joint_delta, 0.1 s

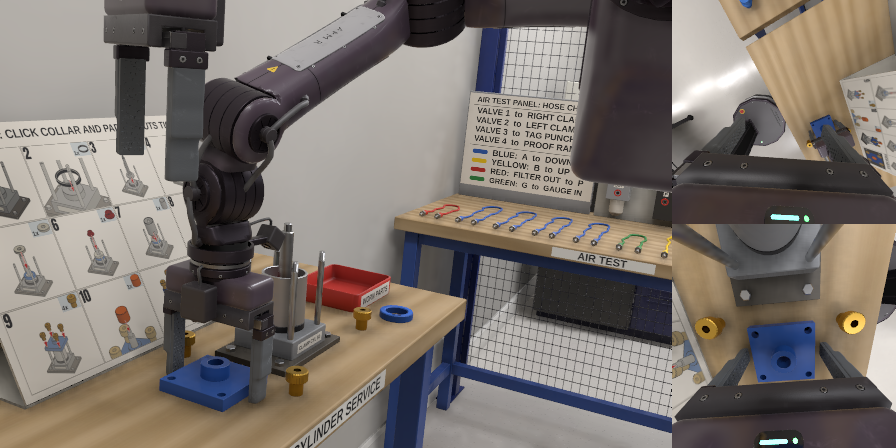R joints 87 -11 -124 64 -58 12 -102, 477 74 13, 0 0 -100, -100 -2 0, 100. L joints 141 60 -128 124 -84 23 27, 392 273 286, 0 0 -100, 86 -50 0, 110. Torso joints 786. Base. Camera 27 678 358, 45 -87 -21, -88 -48 8

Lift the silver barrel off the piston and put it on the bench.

R520509514522487503511500 L500500500501500500501500 B500500500
